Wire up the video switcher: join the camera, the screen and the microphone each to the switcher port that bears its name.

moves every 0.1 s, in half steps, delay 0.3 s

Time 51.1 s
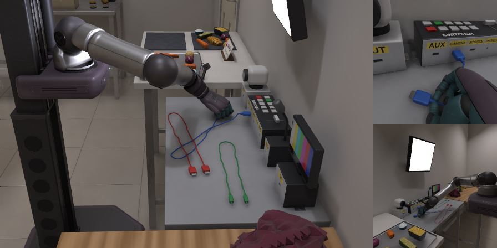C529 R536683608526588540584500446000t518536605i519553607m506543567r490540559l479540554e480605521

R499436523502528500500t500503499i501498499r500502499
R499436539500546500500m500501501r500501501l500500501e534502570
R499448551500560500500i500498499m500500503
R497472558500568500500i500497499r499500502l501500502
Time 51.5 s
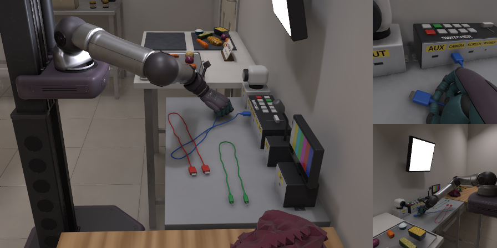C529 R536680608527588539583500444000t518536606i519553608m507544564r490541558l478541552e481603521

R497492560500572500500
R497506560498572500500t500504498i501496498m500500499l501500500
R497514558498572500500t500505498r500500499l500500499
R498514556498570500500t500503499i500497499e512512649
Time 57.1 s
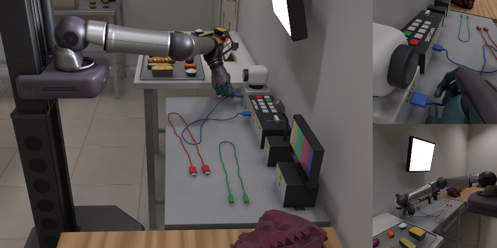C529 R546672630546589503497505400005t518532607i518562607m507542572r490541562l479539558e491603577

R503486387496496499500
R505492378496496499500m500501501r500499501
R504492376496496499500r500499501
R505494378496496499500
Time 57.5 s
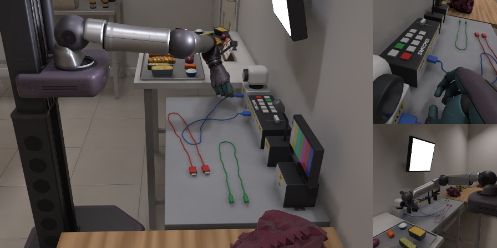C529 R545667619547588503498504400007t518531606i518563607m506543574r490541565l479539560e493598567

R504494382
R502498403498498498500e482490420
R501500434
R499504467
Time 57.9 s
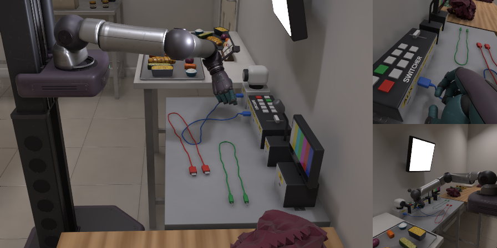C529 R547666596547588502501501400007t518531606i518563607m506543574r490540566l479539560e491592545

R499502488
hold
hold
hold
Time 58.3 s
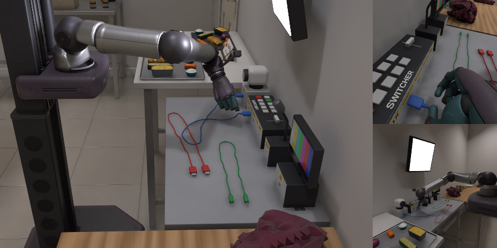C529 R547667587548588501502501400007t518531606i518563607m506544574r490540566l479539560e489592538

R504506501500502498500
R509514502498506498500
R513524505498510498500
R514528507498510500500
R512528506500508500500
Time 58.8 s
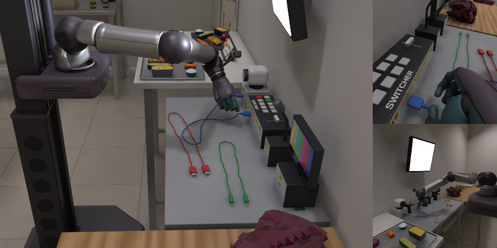C529 R547667587548588501501501400007t518531606i518563607m506544574r490540566l479539560e489592538

R508522500
R504518499
R502512498
hold
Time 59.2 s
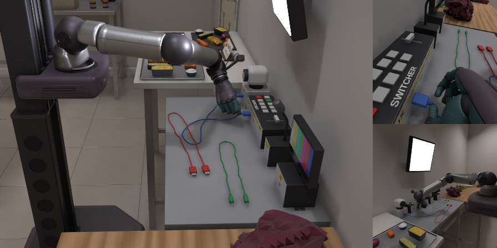C529 R550672588548588498496499400007t518531606i518563607m506544574r490540566l479539560e490596543

hold
hold
Rt500505500i501495500
hold
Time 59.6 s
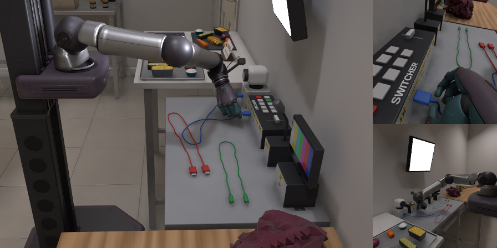C529 R551675588548588497495500400007t518531606i518563607m506544574r490540566l479539560e491597544

hold
Ri500495500
hold
Rt500501500i500495500
Rt500502500i500501500
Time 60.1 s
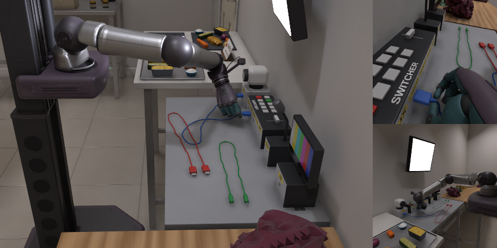C529 R551675588548588497495500400000t518536606i519559608m506544574r490540566l479539560e491597544

Rt499500500i500501500
Rt500500499i501497499m500500499l500500499
Rt500503498i501494498m500500497r500500497l500500497
Rl501500497
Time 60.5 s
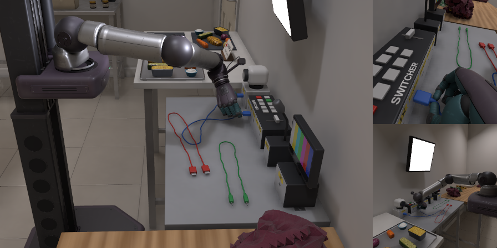C529 R550674588548588497495500400000t518537607i519556608m506544574r490540566l479539560e491597544

Rt501504498i501495497m500500497r500500497
Rm500500497r500500497l501501498
Rm500500497l500500498
Ri500495498m500500497r500500497l500500498
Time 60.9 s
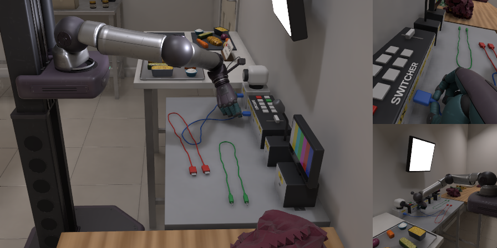C529 R551674588548588497495500400000t517537606i519554608m506544571r491540563l479539557e491597544

Rm500500497r500500497l500500498
Rm500500497l500501498
R498498498500498500500m500500497r499501497l500501498
R497500497500494498500t500504498m500500497l500501498
R499500494502488498500
R498502492501486496500
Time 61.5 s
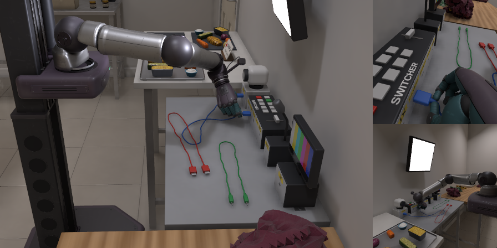C529 R551674588548588497495500400000t518537606i519554608m506544566r491540559l479540554e490597544

R499500494502488498500m500501499r500502499l500501499
R497500497
hold
hold
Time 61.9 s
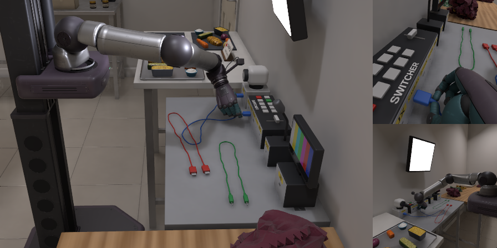C529 R551675587549587500500500400000t517537606i519554608m506544564r490541557l478541552e490596542

hold
R502500500
R506498501502500498500
R510498500
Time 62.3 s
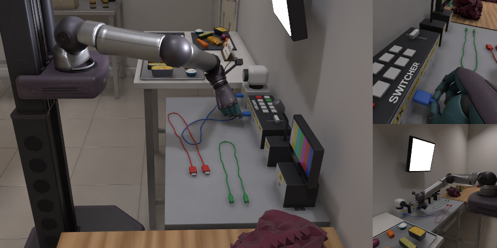C529 R551675587550587502503500400000t517537606i519554608m506545563r490542556l478542551e490596540

R512498499
R514498499
R516498500500500498500
R516496500
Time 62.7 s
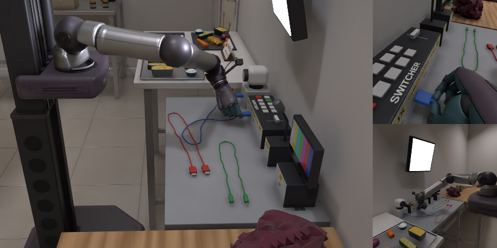C529 R551675587550586502503501400000t516537606i519554608m506545563r490542556l478542551e490596541

hold
hold
hold
R510496500
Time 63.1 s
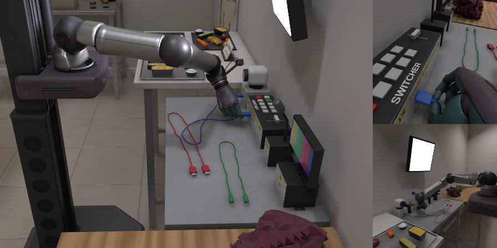C529 R552675587550586502503501400000t516537605i519554607m506545563r490542556l478542551e490596541

R506498501
R500498500
R496498501
R494498499500500502500
R492498500
hold
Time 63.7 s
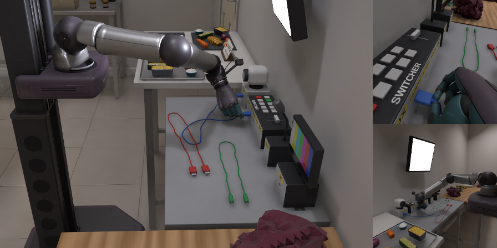C529 R552675587551586502503501400000t516537605i519554608m506545563r490542556l478542551e490596541

hold
hold
R496498501r500501500
R496494501t501502499i501498498m500500502r500500502l500499501
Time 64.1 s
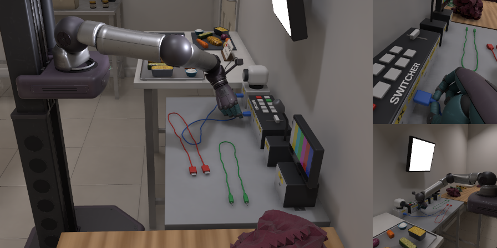C529 R551675587550586502503501400000t517537606i519554608m506545563r490543556l478542551e490596540

R492488500t500497500i499504499m500500504r500498506l501499503
R485480497t500495501i499508500m500498508r500498505l501498507
R476470487500506500500t500494501i499508500m500499509r500498507l501498506e496490484
R471464472500514500500e493490477
R461468445500530500500m500500502r500500504l500499502e491490471
R453476420500544500500m500500502l500500502
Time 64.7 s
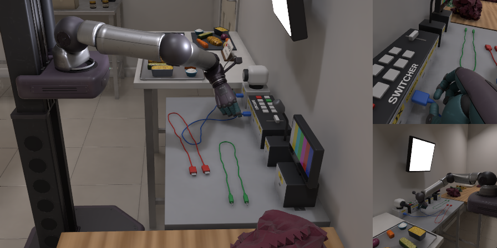C529 R549673587550587502503501400003t518534606i518559608m506543569r490541561l479540556e490595540

R446490399500556500500m500500501
R444494388500564500500
R443496384500566502500
R443498384498566502500
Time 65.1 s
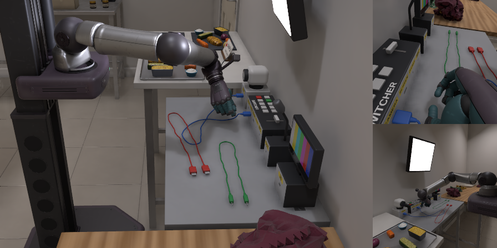C529 R543668578550587493485501401007t518531607i518563608m506543574r490540566l479539559e488593535

R445502383498566502500
R445506383500566502500
R445512383500566502500
R445512383500566502500
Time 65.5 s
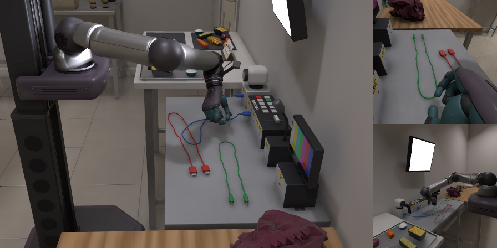C529 R533668557543587476450501414007t518531607i518563608m506543574r490540566l479539560e484594525

R445516383500566502500
R445516385500566500500
R446520391500562500500
R453520402500556500500
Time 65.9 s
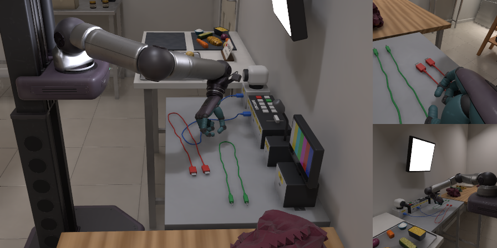C529 R524669537530587461421500439007t518531607i518563608m506543574r490540566l479539560e477597514

R466520432500538502500
R481518463500522500500
R493510489500508500500
R498504498
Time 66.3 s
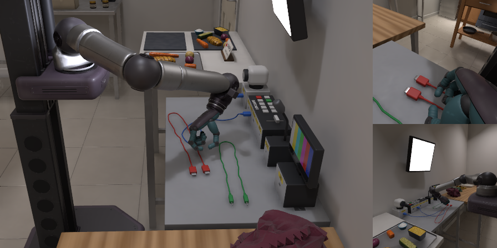C529 R515673519514588454404500471007t518531607i518563608m506543574r490540566l479539560e469600504

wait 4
R498498502
hold
hold
R500506498
R501512494500502500500e508492506
R504522489e513488511
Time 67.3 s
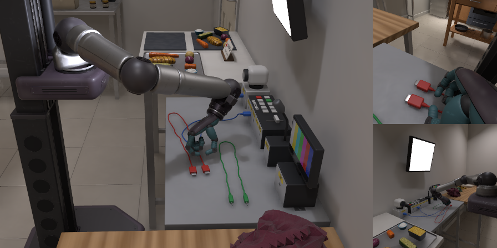C529 R513675516511588453403500477007t518531607i518563608m506543574r490540566l479539560e467601502

R505526485500504500500e515480513
R505526487e513484511
R502524489e513488511
R501520494e510492510
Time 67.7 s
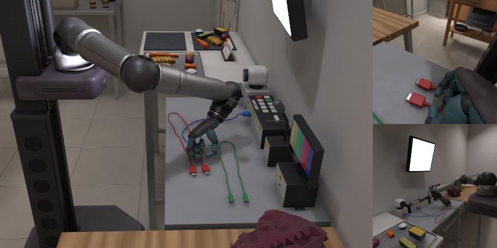C529 R514677515511588453403500477007t518531607i518563608m506543574r490540566l479539560e467600503

R499518496e513490513
R500514498e510490510
R498510498e508488508
Re505494505
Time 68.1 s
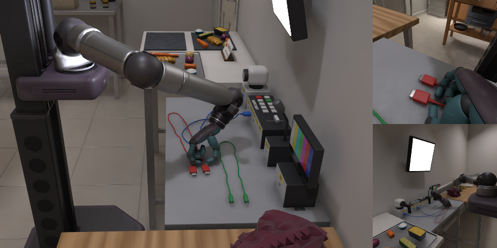C529 R514682513510588453402500479007t518531607i518563608m506543574r490540566l479539560e470598505

hold
Rt499500500
hold
hold
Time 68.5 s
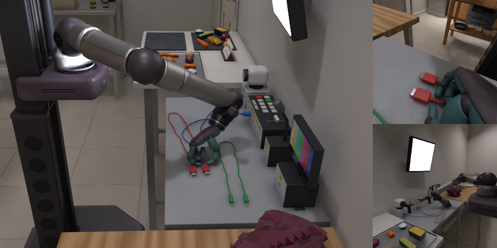C529 R514683513510588453402500479007t518531606i518563607m506543574r490540566l479539560e471596506

Rt499505501i500496501
hold
Ri500496500
Ri500495500
Rt499501500
Rt499496500i500495500
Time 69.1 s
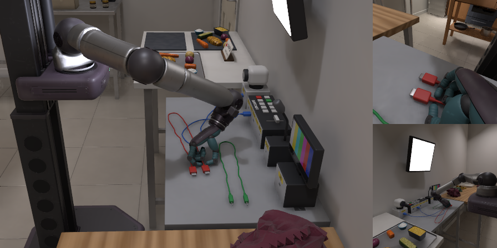C529 R514683513510588453402500479002t518534606i518560608m506543574r490540566l479539560e471596506

Ri500496500
Ri500496500
Rt499500500i500500499
Rt500504499i500499499m500500498r500500498l500500498
